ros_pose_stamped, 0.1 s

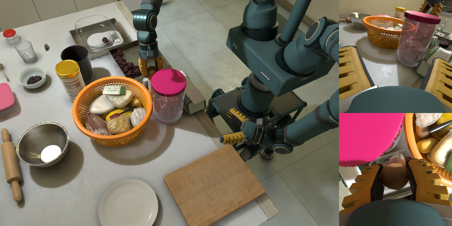R 618 -93 179, 6 33 -94, 98 -18 0, 32. L 497 240 162, 68 -73 0, -73 -68 0, 81. Camera 921 595 934, -29 -51 -81, -88 47 2
right_pose: {position: {x: 0.6182, y: -0.0930, z: 0.1788}, orientation: {x: -0.756, y: -0.632, z: -0.131, w: 0.110}}
right_gripper: {position: 0.0317}
left_pose: {position: {x: 0.4971, y: 0.2400, z: 0.1623}, orientation: {x: 0.648, y: -0.282, z: 0.649, w: 0.283}}
left_gripper: {position: 0.0809}

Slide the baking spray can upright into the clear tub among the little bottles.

right_pose: {position: {x: 0.6182, y: -0.0930, z: 0.1608}, orientation: {x: -0.756, y: -0.632, z: -0.132, w: 0.110}}
right_gripper: {position: 0.0017}
left_pose: {position: {x: 0.4971, y: 0.2401, z: 0.1623}, orientation: {x: 0.648, y: -0.282, z: 0.649, w: 0.283}}
left_gripper: {position: 0.0805}
